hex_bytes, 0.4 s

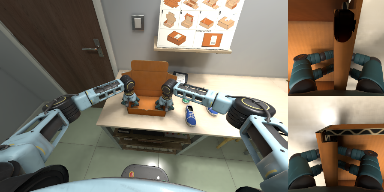R 136 580 370, 0 100 0, -100 0 10, 5, tips 19 -14 108, 19 7 108, -19 8 108, -19 -13 109. L -93 580 404, 0 100 1, -100 0 8, 5, tips 19 13 109, 19 -8 108, -19 -8 108, -19 13 109. Base. Camera 575, 0 76 65, 100 0 0

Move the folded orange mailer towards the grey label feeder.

7F68047587EF7FD803AB080074A83880093083680091382E80071B8347FB7FD756800800800ABF8008D382F8006E68348006EC82C8008EB833800800800
